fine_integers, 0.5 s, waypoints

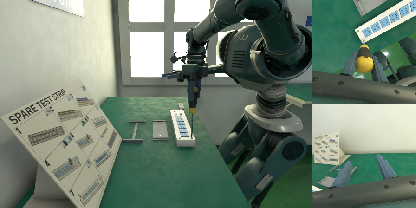R 397 -295 205, 90 44 -6, 44 -90 -2, 58. L 315 151 204, 0 0 -100, -66 -75 0, 32. Base. Camera 453 887 402, 0 -96 -30, -100 0 0
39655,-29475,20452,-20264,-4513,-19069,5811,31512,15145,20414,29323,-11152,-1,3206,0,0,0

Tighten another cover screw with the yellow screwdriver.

39699,-29446,20454,-20271,-4515,-19062,5811,31520,15153,20820,29280,-11213,-44,18,-1,5,1
